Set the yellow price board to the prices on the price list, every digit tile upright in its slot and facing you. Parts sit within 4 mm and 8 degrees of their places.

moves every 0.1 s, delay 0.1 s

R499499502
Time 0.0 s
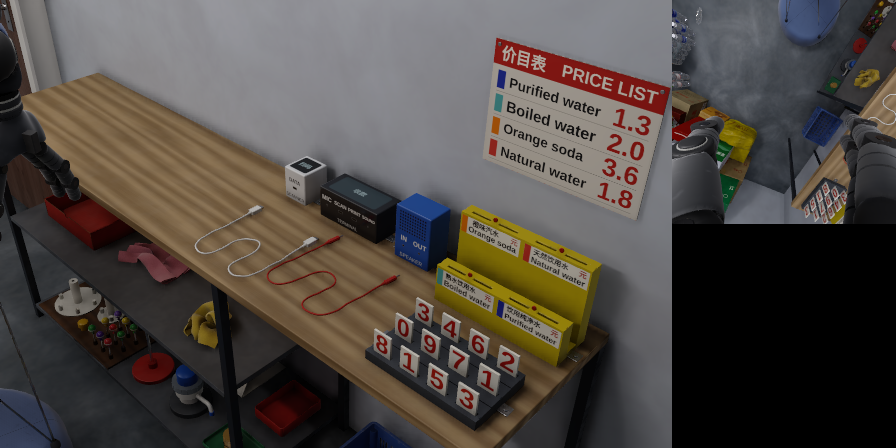C533 R376657503501600500535500594152t500408677i515590678m485590678e263579492

B501499501
B505497503
B511495506
B517492508
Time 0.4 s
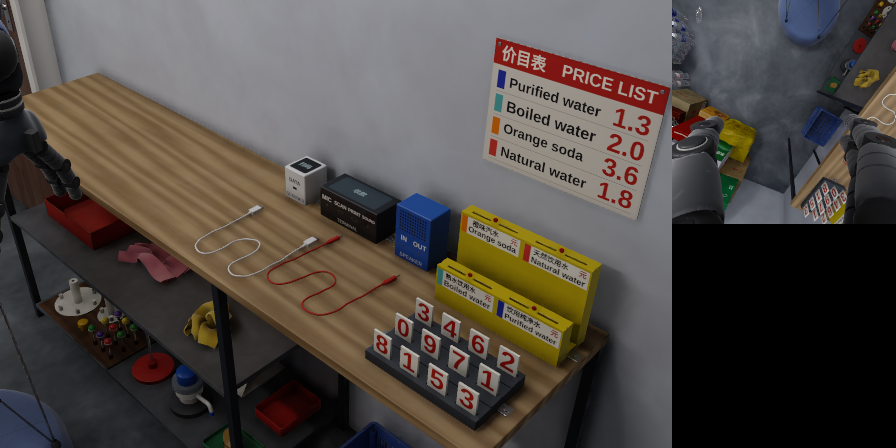C533 R377657503501600500534500594152t500408677i515590678m485590678e264579491

B522490511
B527487514
R499498502 B533485517
B538482520
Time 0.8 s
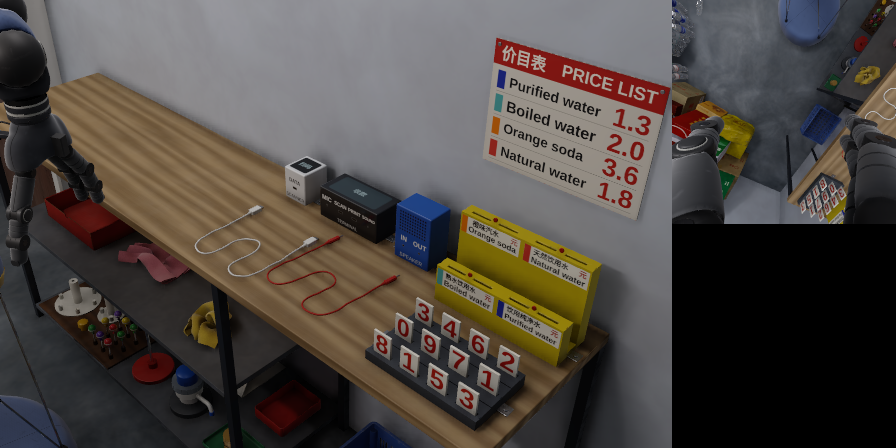C533 R389657500501600500531500595152t500408677i515590678m485590678e274579485

B542480522
B547478525
B551477526
B554476528
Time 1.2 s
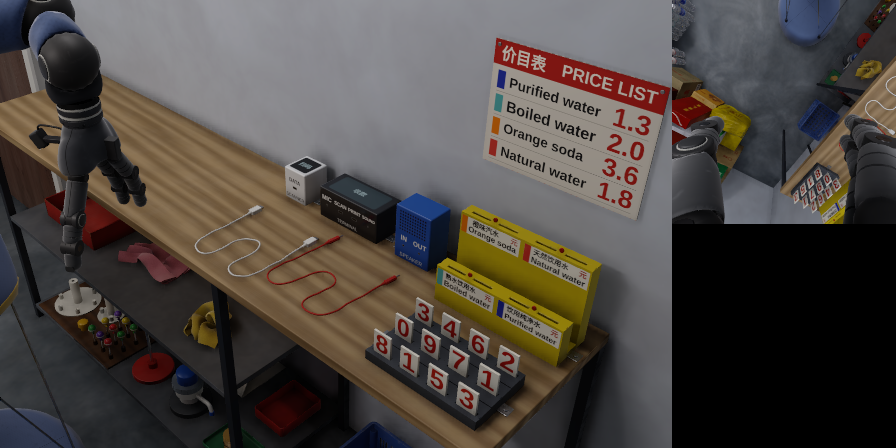C533 R413657496501600500524500597152t500408677i515590678m485590678e302579472

B557474530
B560473531
B561472532
B562471532
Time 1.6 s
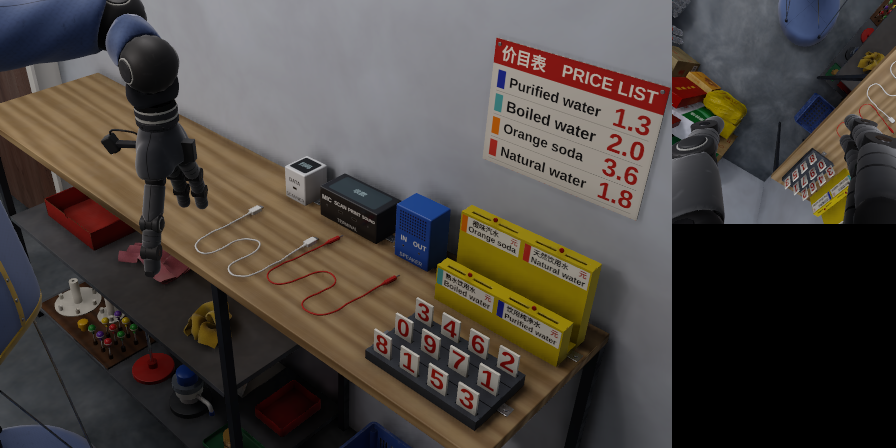C533 R438657494501600500516500599152t500408677i515590678m485590678e325579462

B563471533
B565471533
B565471533
B564471533
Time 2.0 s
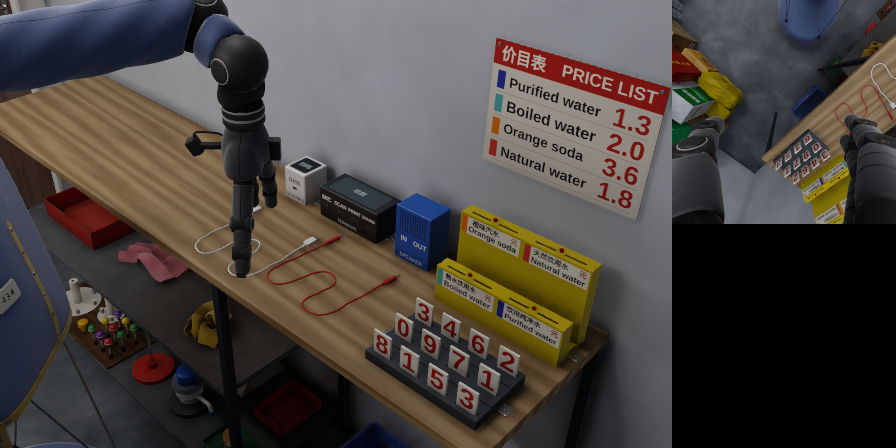C533 R469657493501600500507500600152t500408677i515590678m485590678e359579451

B563472533
B561473532
B559473531
B556474529
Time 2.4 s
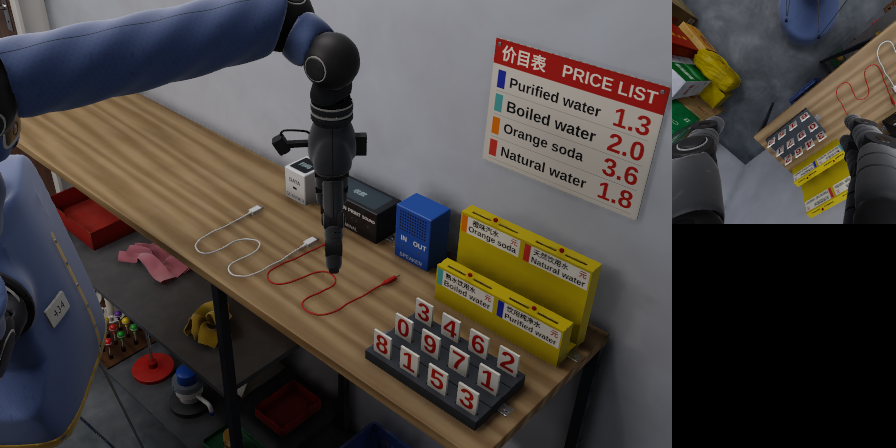C533 R499657496501600500497500600152t500408677i515590678m485590678e394579444

B553475527
B549477525
B545479524
B541481522
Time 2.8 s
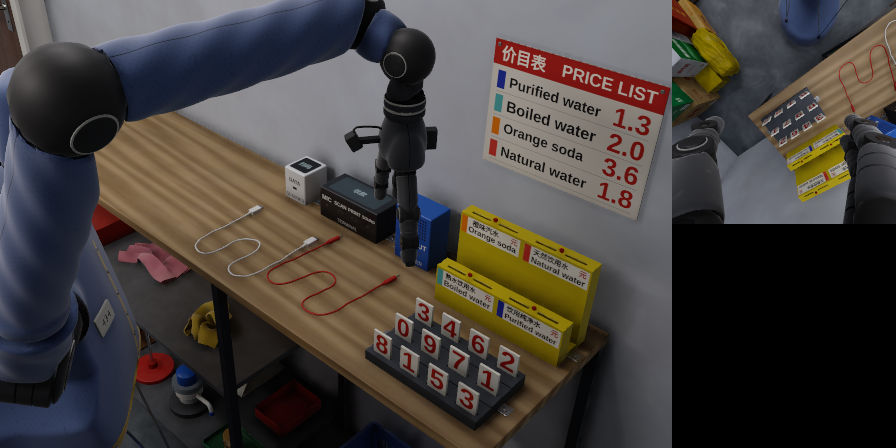C533 R524657500501600500489500599152t500408677i515590678m485590678e424578440

B537483519
B532486516
B526488514
B521490511
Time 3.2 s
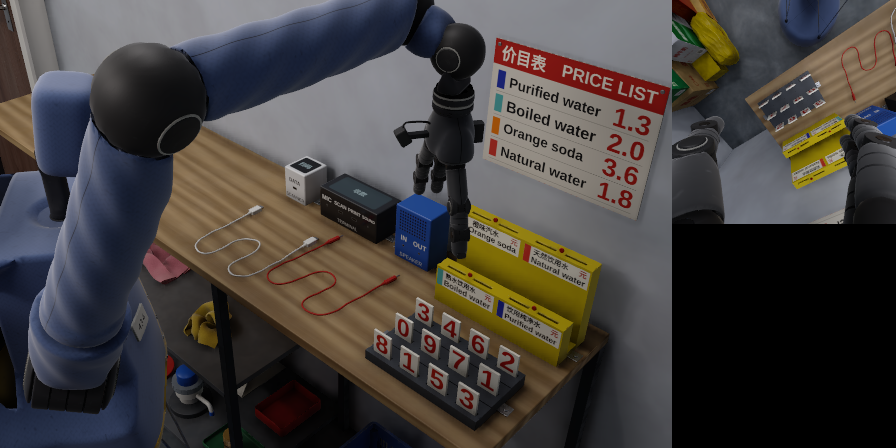C533 R541657504500600500484500599152t500408677i515590678m485590678e445578439

B515492508
B510495505
hold
hold
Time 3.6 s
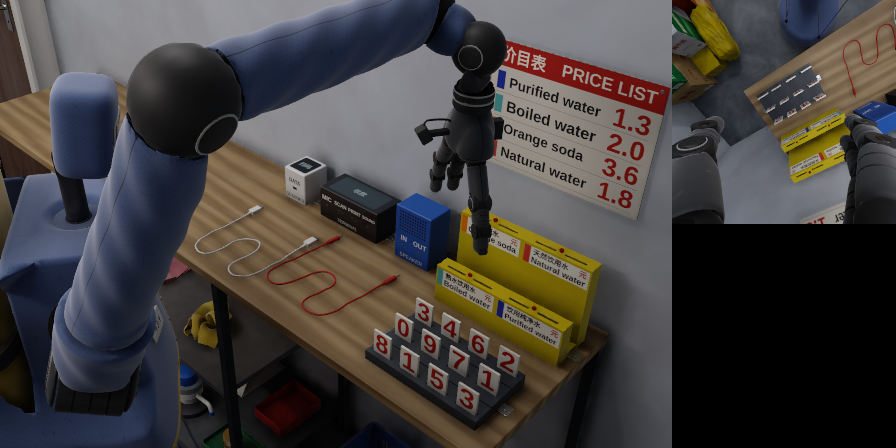C533 R547657506501600501482500598152t500408677i515590678m485590678e455578439

hold
hold
hold
hold
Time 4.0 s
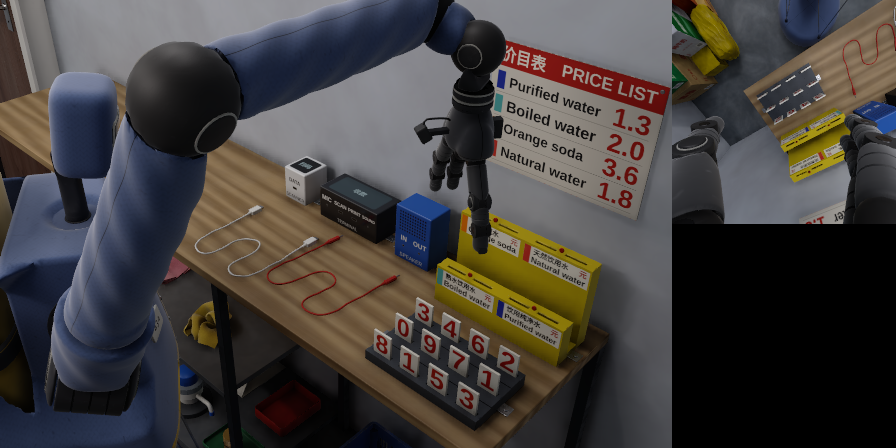C533 R547657506501600501482500598152t500408677i515590678m485590678e455579439

hold
hold
R500504497501505500500t500508500i500492500m500492500
R501511492501511499500t500512500i500488500m500488500
R503519486501513499500t500511500i500489500m500489500
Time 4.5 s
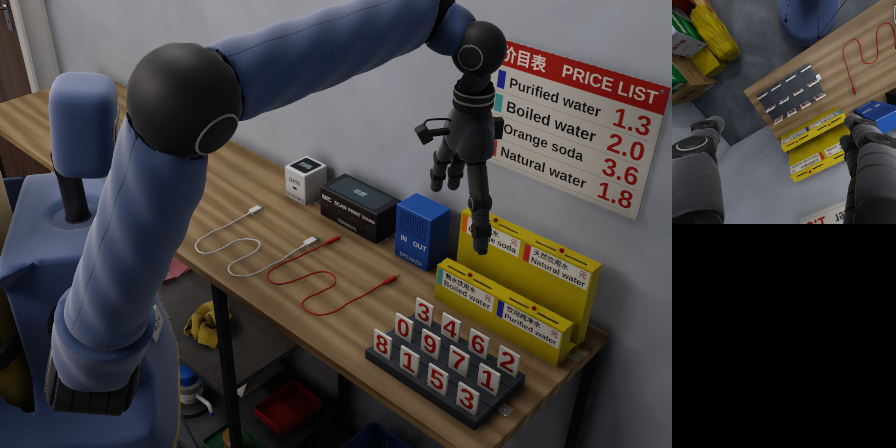C533 R547658505501600501487499599150t500413677i515585679m485585679e457581434

R503523484502513499500t500509499i500490499m500490499
R504527484502513500500t500507499i500489499m500489499
R504531483501513500500t500506500i500489500m500489500e515520468
R504534484501513499500t500506500i500488500m500488500e514521469
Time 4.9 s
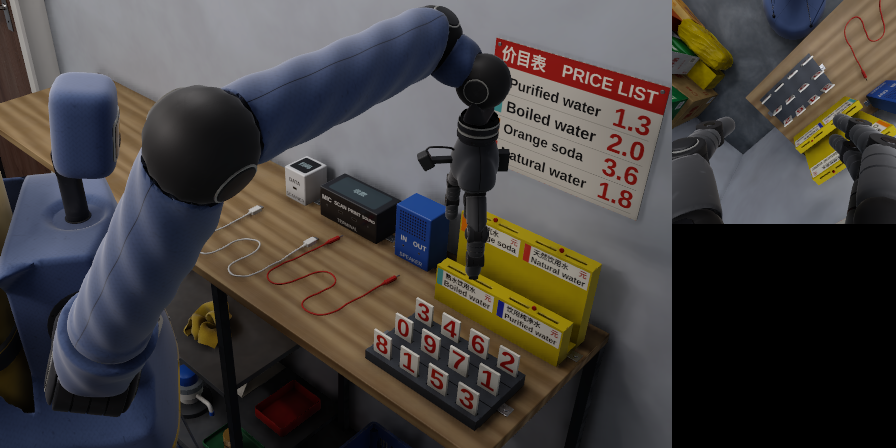C533 R549668499502600503504497600126t500424677i515572678m485572678e462586424

R503535485502513499500t500507500i500488500m500488500e514523467
R503536485502513499500t500508500i500488500m500488500e515524468
R503535487502512499500t500508500i500488500m500488500e515523471
R502537489501513499500t500509500i500488500m500488500e515524473
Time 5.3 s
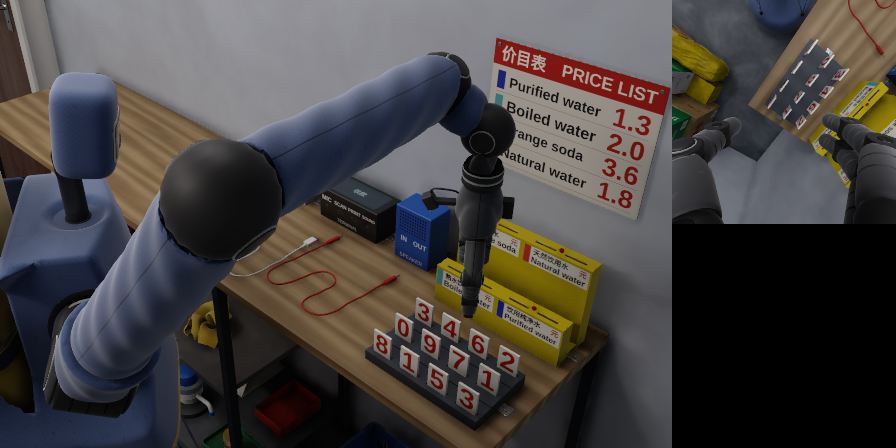C533 R551683493503600505523495597103t500432677i515558678m485558678e467595412

R501537490501513499500t500509500i500488500m500488500e514525475
R501537492502513499500t500509500i500488500m500488500e514525477
R501537493502513499500t500509500i500488500m500488500e519532474
R500538494502513500500t500510500i500488500m500488500e524538473
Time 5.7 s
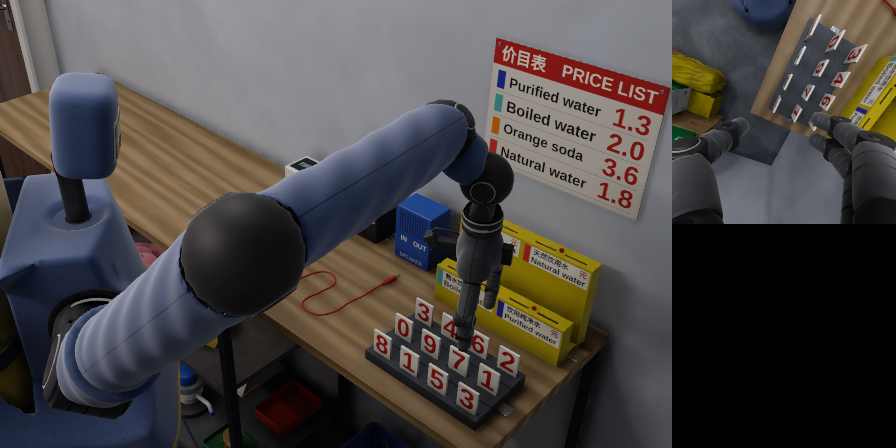C533 R553701488505600506543492590076t500444677i515542678m485542678e475607400

R500539494502513500500t500511500i500488500m500488500
R500538496501513499500t500512500i500494500m500494500
R499535498501513499500t500512500i500495500m500495500
R499530500501512499500t500512500i500496500m500496500e510519489
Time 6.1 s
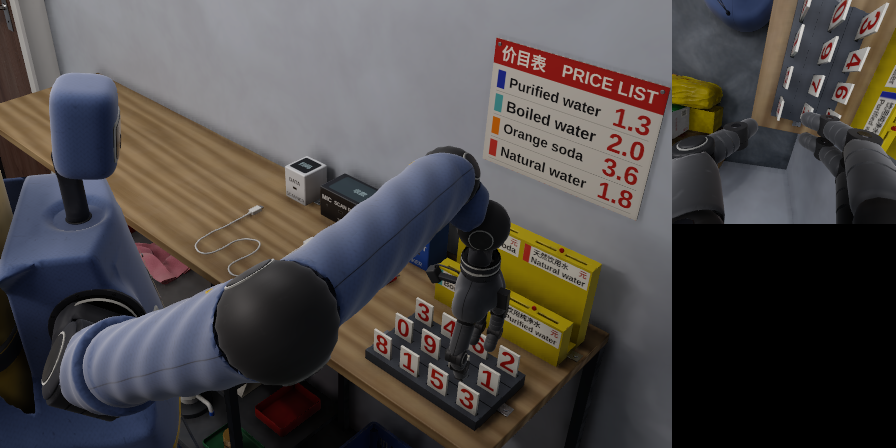C533 R554716486506600508557490581053t500456677i515531678m485531678e481617393

R499526499502512499500t500512500e507516490
R498518500501508499500t500506499i500494499m500494499
R498512500501504499500t500503500i500499500m500499500
Rt500505499i500497499m500497499
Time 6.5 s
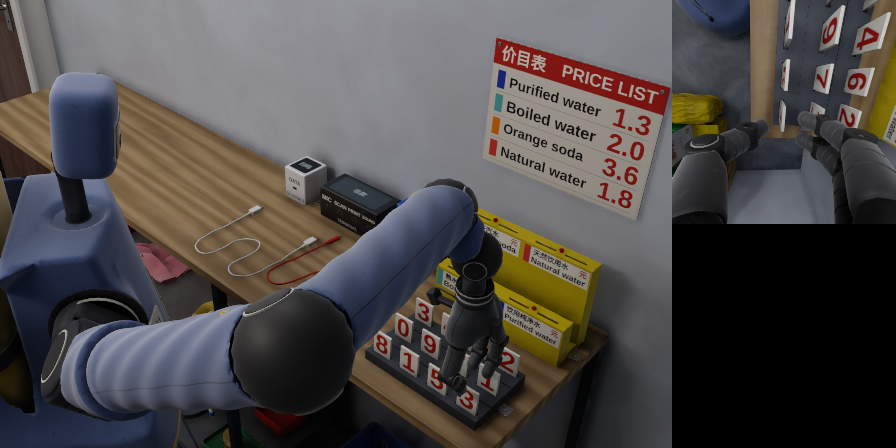C533 R553728485508599508570488570034t500469676i515525678m485525678e485623390

R499500501500500500500t500502500i500502500m500502500
hold
R499499501
hold
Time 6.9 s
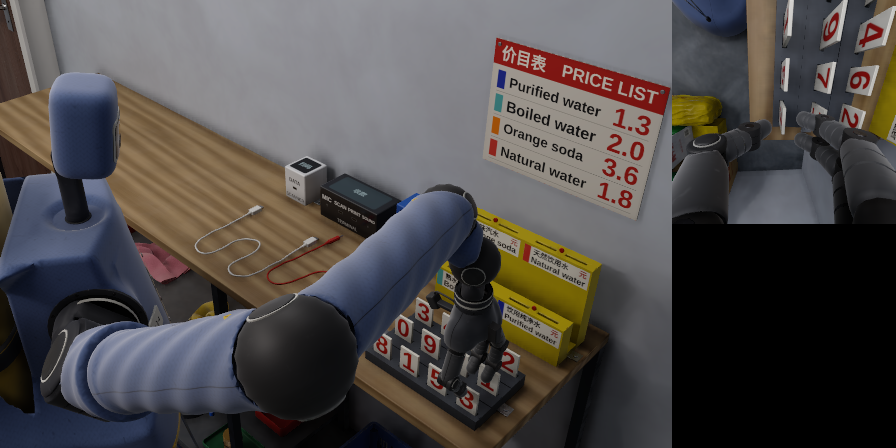C533 R554729485509599508570488570032t500472676i515527678m485527678e485624390

hold
R498498501
R498497501
hold
R499498501
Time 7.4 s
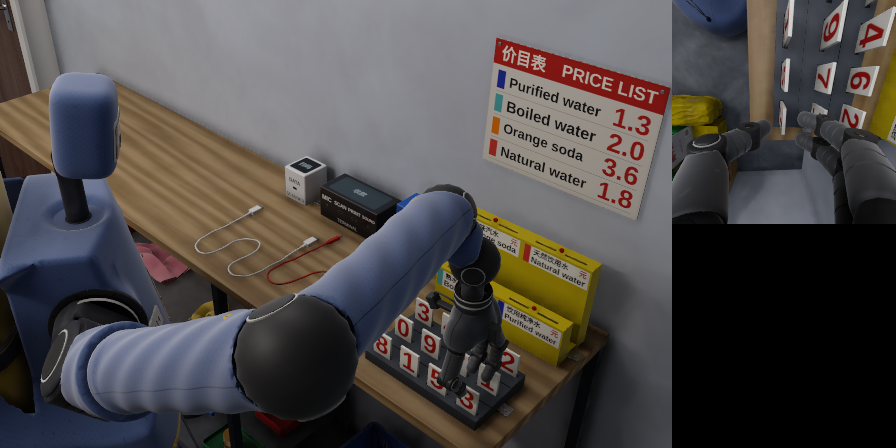C533 R553729485509599508570488570033t500472676i515527678m485527678e485624390

hold
hold
R499507502t500504500i500496500m500496500
R500515503501501499500
R500518502t500504500e511519494
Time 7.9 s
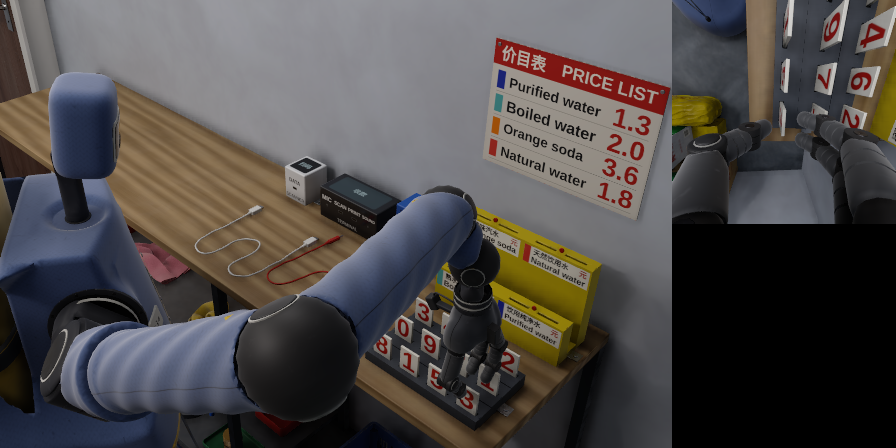C533 R553731486509599508570488570029t500473676i515525678m485525678e485624390

R499515501500500499500t500504500i500496500m500496500e512523491
R499509501t500504500i500496500m500496500e509518493
R499505501t500504500
R499501501t500504500i500496500m500496500
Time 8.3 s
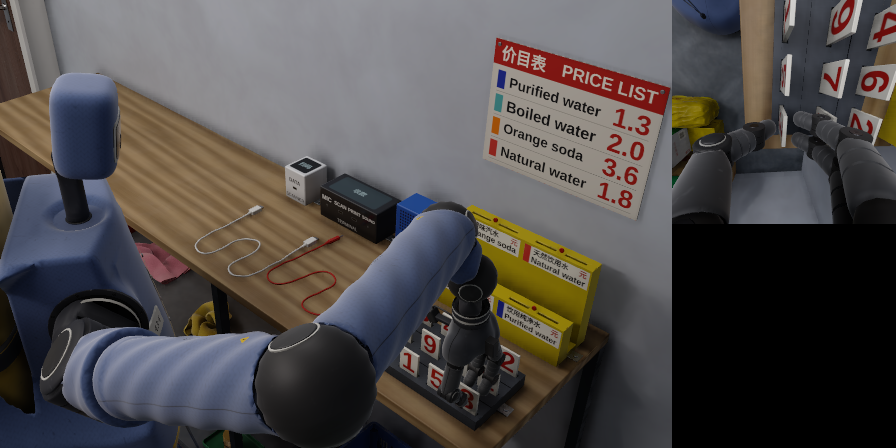C533 R554737486510599509570487570020t500478676i515521678m485521678e489631388

Rt500504500i500496500m500496500
Rt500504500
Rt500504500i500496500m500496500
Rt500504500i500496500m500496500
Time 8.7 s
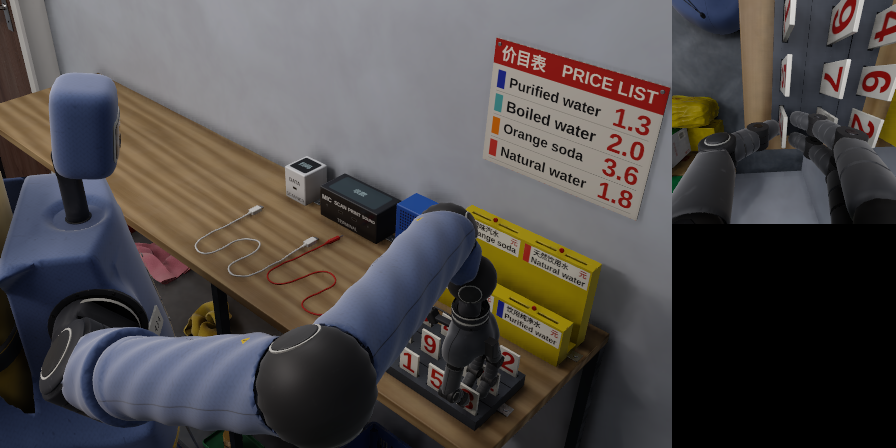C533 R554737486510599509570487570011t500483676i515517678m485517678e490632388

Rt500504500i500496500m500496500
R499497501t500504500i500496500m500496500
R499494501t500504500i500496500m500496500
R498483501t500499500i500499500m500501500
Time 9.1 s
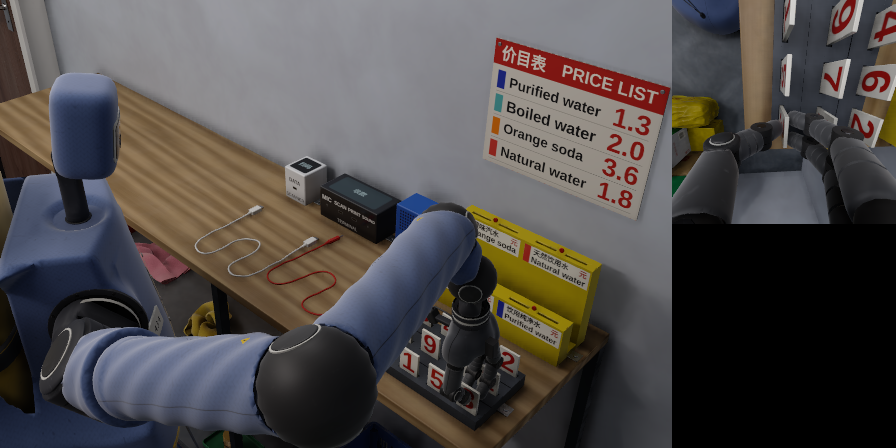C533 R554737486510599509570487570003t500487677i515513678m485513678e490631388

R498471501t500509496i500494497m500494497
R499458502t500518491i500487494m500486494e489484503
R502450504t500526486i500482491m500480491e487476509
R510451512t500524487e491470521
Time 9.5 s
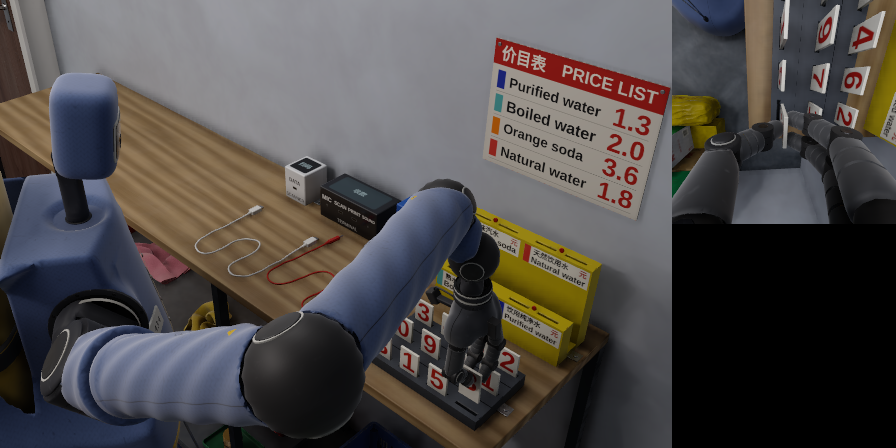C533 R554724486510599509570487570000t500489676i515511677m485511677e486627388

R520459521i500482492e501474531
R531475530500500500500e515483538
R538489536e525492541
R540498538e528497542
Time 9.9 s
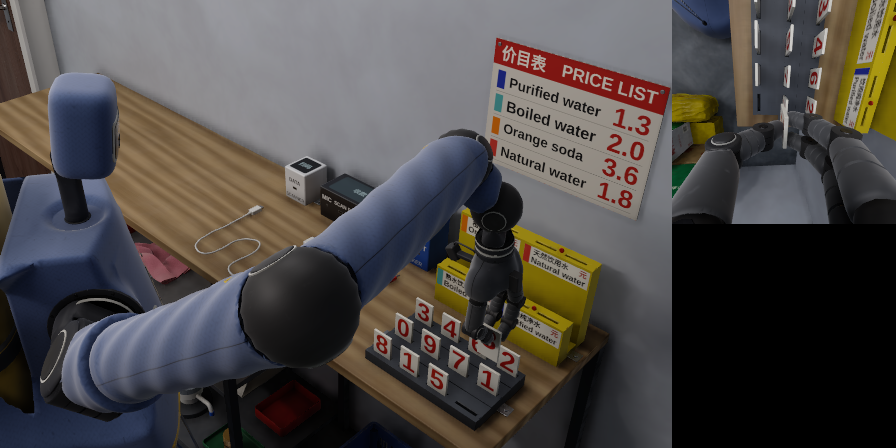C533 R566710497509599509570487570000t500490675i515511677m485511677e489616405

R539499538501500499500e527500542
R539499537e526503542
R539499537e527506542
R538500538501500498500e529512541
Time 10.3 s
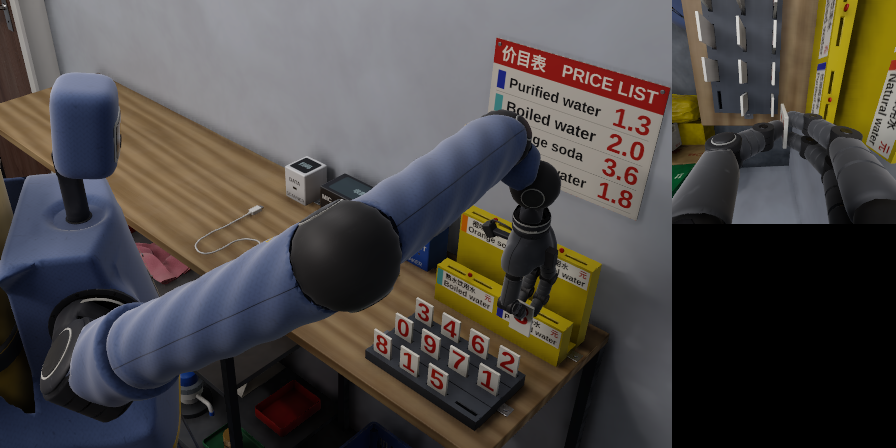C533 R581710511509599510570487570000t500490675i515511677m485511677e497615419

R536500536
R528503528
R519504519
R509505509
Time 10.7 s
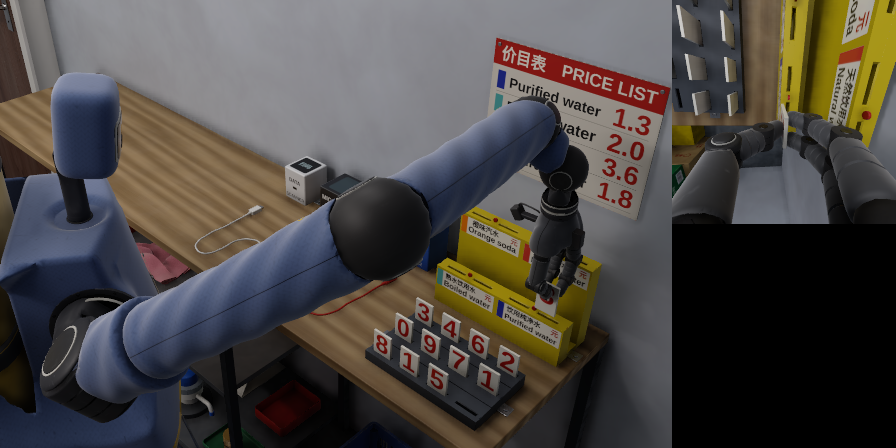C533 R595711524510599510570486570000t500490675i515511677m485511677e507618436

R502504503
R498503501
R498502501501500499500
hold
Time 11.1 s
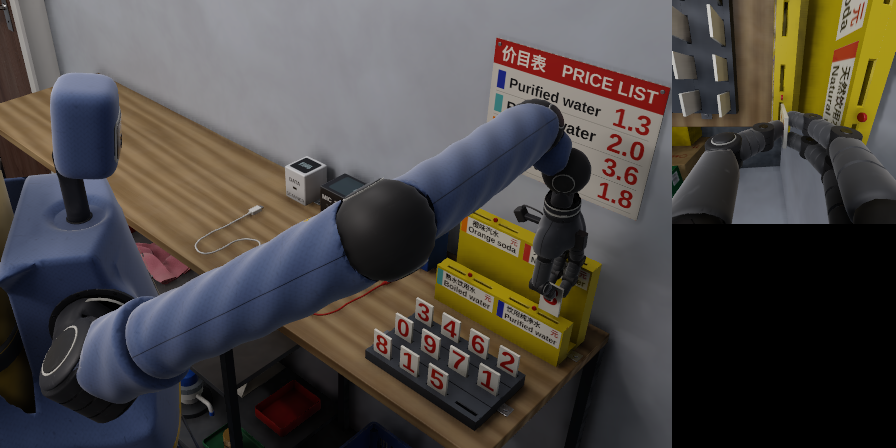C533 R596713526511599510570485570000t500490675i515511677m485511677e509620439

hold
R499499501
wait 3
R500501500498501501500
R501503500
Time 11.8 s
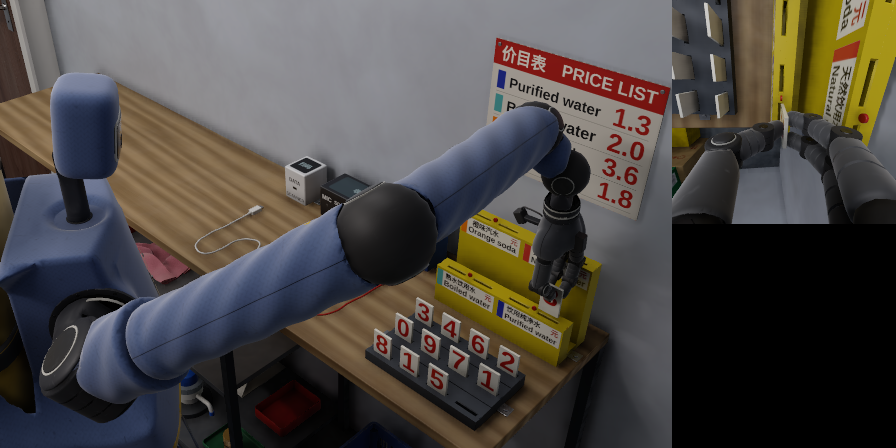C533 R596713526511599511570484570000t500490675i515511677m485511677e509621438

R500505502498501501500
R499506501
R499508501500500500500
R499509500501500499500
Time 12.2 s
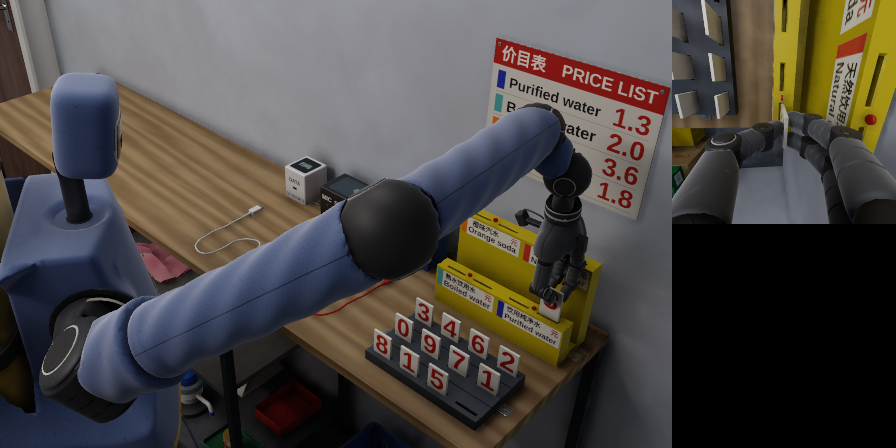C533 R597716526510599509571487569000t500490675i515511677m485511677e510621440

R499509500e503506495
R499508501501500499500e503504496
R499504501e503504498
hold
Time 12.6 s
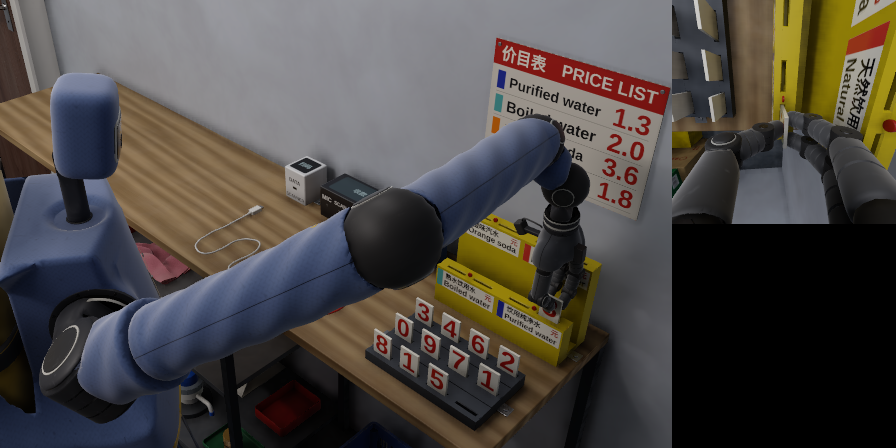C533 R597720525510599510571486569000t500490675i515511677m485511677e511623438

hold
R499499501500500499500t500512494i500491496m500490496
R499499501501500498500t500499500i500499500m500499500
R498500500502500498500t500499500i500501500m500501500
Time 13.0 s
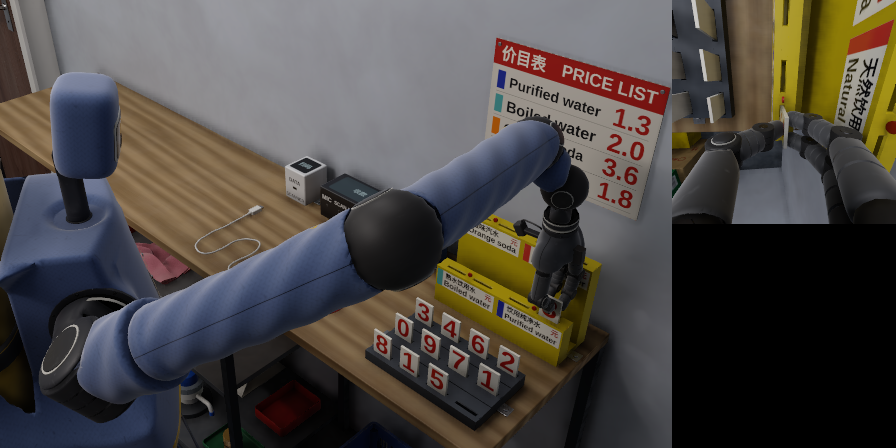C533 R597720525511599510571485569000t500489675i515511677m485511677e511623438

R498499499502500498500t500498500i500503500m500503500
R499497500503500497500t500497500i500504500m500504500
R499493501503500497500t500491500i500508500m500508500
R498483500t500491500
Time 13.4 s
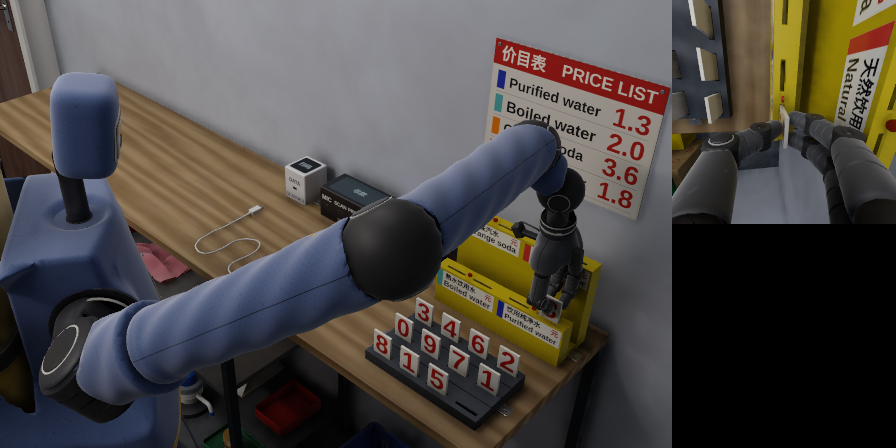C533 R597720525514598513571481568005t500486676i515514677m485514677e511624433

R496473499t500493501
R487468492i500503501
R477472482e482487481
R468486473499500501500e481492470
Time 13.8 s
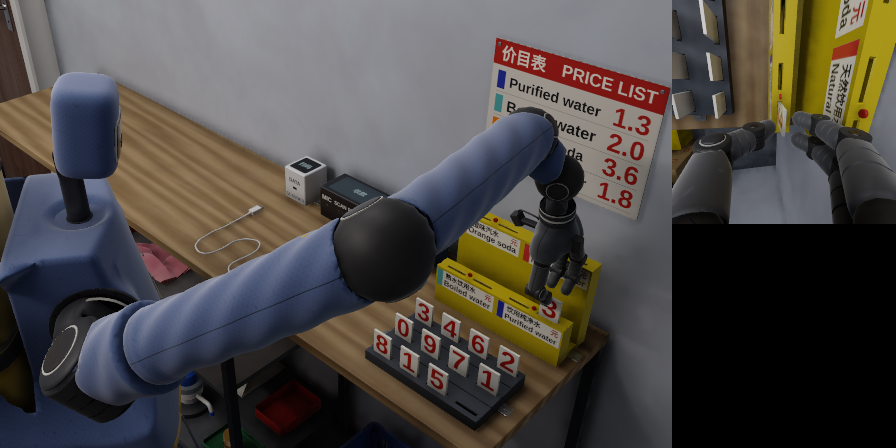C533 R595711524516598515570479568021t500478676i515521678m485521678e507621430

R463502468498500502500e483499464
R461512466498499502500e485505462
R461514467498499502500e485507462
R461518468498500503500e487510464
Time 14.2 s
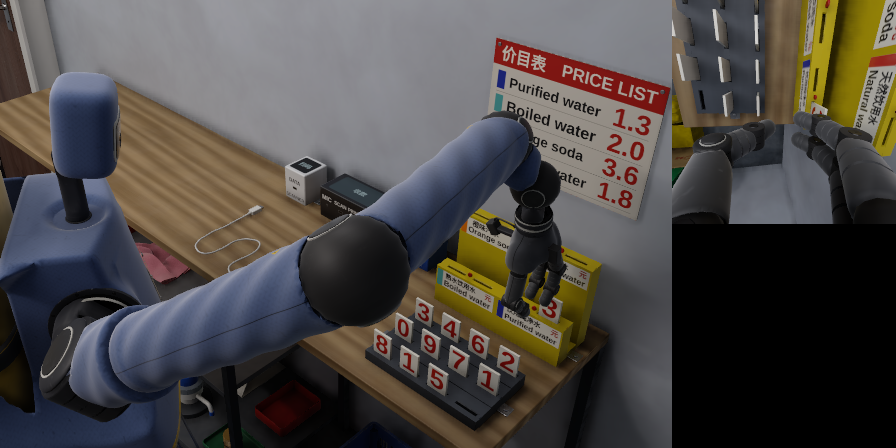C533 R581710511515598513570480569022t500477677i515522678m485521678e499619415

R464523471498500503500e490512468
R472530478498500503500
R482533486498500503500
R491530494497500503500
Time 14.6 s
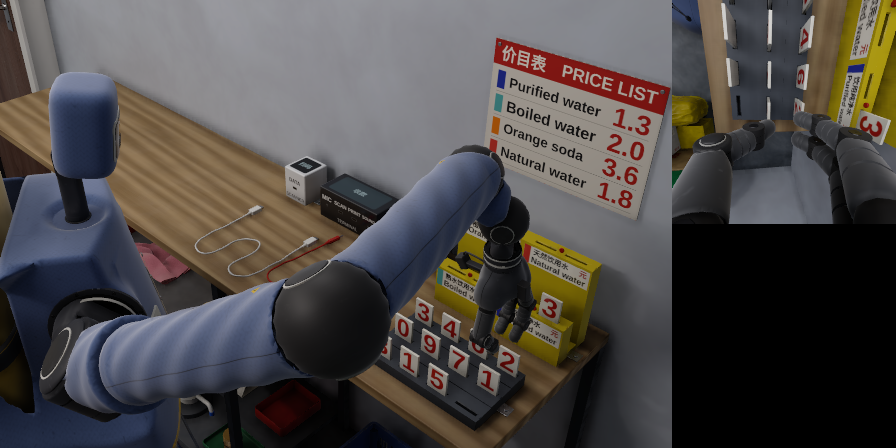C533 R567720499512599511570483569022t500477677i515522678m485521678e494623401

R497520499
R499509501
hold
hold
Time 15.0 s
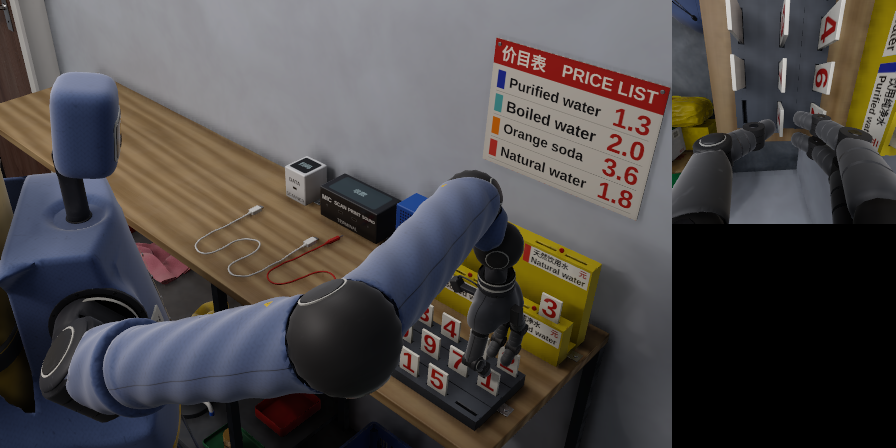C533 R565730497509599509571487569022t500477677i515522678m485521678e497627400

hold
R498507501499499500500t500505500i500495500m500497501e502502501
R498515500m500496501e504506500
R498516500t500505500i500494500m500496500e505509498
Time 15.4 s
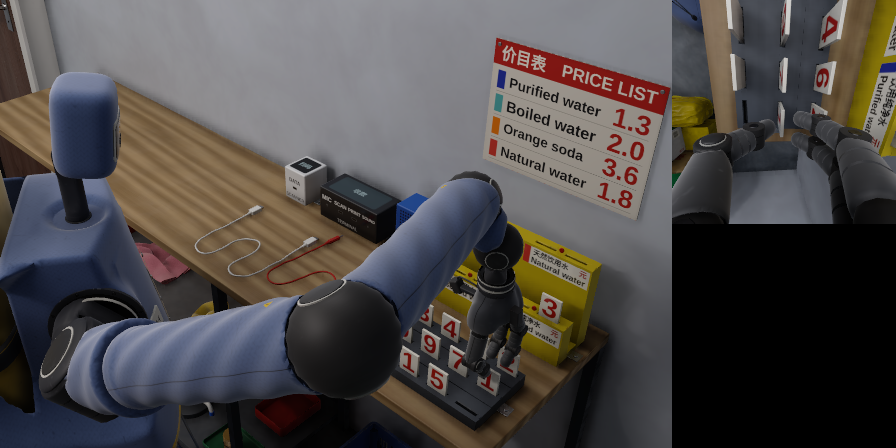C533 R565731497509599509571487570020t500478677i515521678m485521678e497627400

R499511500t500505500i500494500m500494500e505508497
R499506501t500505500i500494500m500494500e504506498
R498502501t500505500i500494500m500495500e502504498
R498500501t500505500i500494500m500494500e501503498
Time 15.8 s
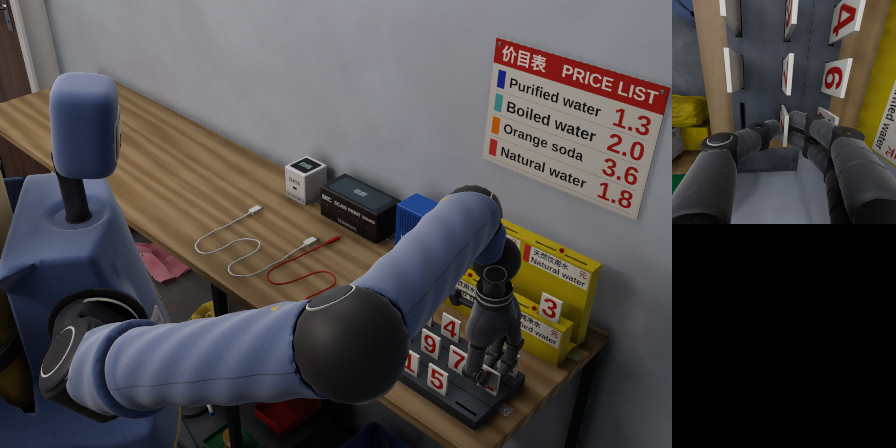C533 R565737496509599508570488570007t500485677i515514678m485515678e498629400

Rt500501500i500499500m500494500e500502498
Rt500502499i500498499m500499499
R499499501t500511495i500491496m500493496
R499498501t500521489i500483492m500486492
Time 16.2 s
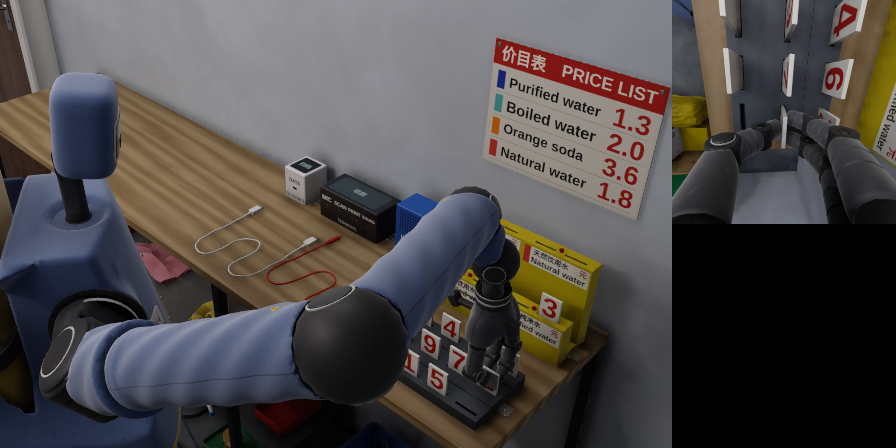C533 R564737497509599508570488570002t500486677i515511679m485511679e498630400

R499494501t500527485i500478489m500480490
R499483501
R499472501
R499459502t500525487e489484502
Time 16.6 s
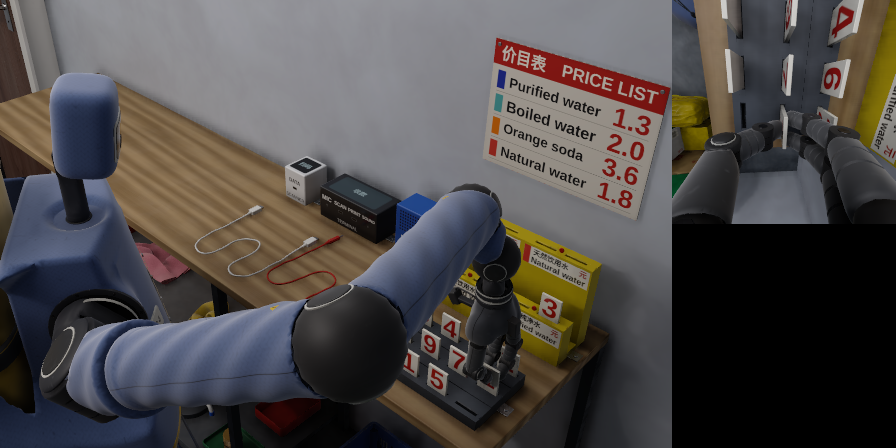C533 R565735497509599508570488570000t500489676i515510678m485510677e498629400

R499451504e488479507
R503451515e493478518
R509459527e502481529
R515475539e512486539
